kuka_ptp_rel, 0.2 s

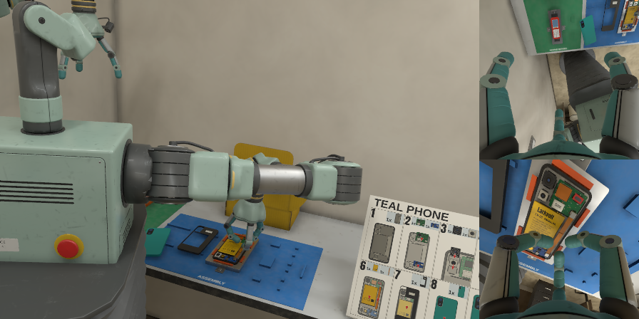R joints 67 79 -84 117 -123 88 -52, 364 -402 39, 0 10 -100, -43 -90 -9, 21, tips 0 -18 133, 16 9 133, -16 9 133. L joints 135 11 -99 65 -101 137 -84, 466 46 495, 0 0 -100, 0 -100 0, 142, tips 0 82 147, 71 -41 147, -71 -41 147. Torso joints 355. Base. Camera -669 -278 666, 94 -9 -33, -7 -100 7

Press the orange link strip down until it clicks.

R: GRIP(21.0)
